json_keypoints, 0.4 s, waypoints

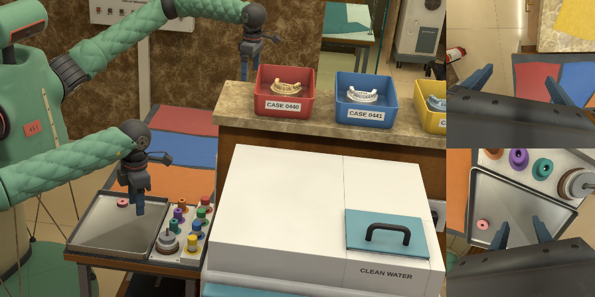R 670 -268 73, 0 0 -100, 75 -67 0, 49. L 699 502 183, 0 0 -100, 0 -100 0, 110. Base. Camera 1360 -1414 998, -32 81 -49, 92 39 4
{"right": {"points": [669.9, -267.9, 193.2, 644.7, -244.8, 73.2, 695.9, -290.6, 73.3]}, "left": {"points": [699.5, 501.7, 303.5, 699.2, 436.6, 183.5, 699.2, 566.6, 183.5]}, "base": [0.0, 0.0, 0.000]}

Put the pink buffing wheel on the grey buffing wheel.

{"right": {"points": [602.9, -213.3, 179.0, 570.2, -205.6, 59.3, 634.2, -220.4, 58.8]}, "left": {"points": [699.2, 501.7, 303.5, 699.0, 436.8, 183.5, 699.1, 566.8, 183.6]}}
